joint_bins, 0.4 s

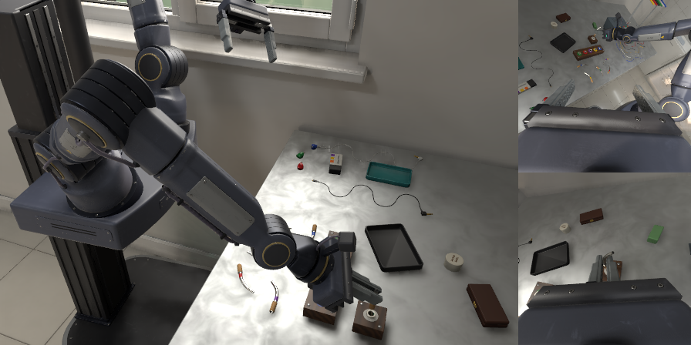R joints 22 44 8 94 124 12 26, 660 -278 87, 78 22 -59, 17 -98 -14, 7. L joints -6 -19 -1 123 32 54 131, 333 110 351, 36 -72 -59, -66 -65 38, 110. Torso joints 498. Camera 593 -813 710, -20 78 -59, 97 25 0

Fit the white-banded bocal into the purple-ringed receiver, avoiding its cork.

102 109 108 163 150 145 111 0 128 128 128 128 128 128 128 255 128
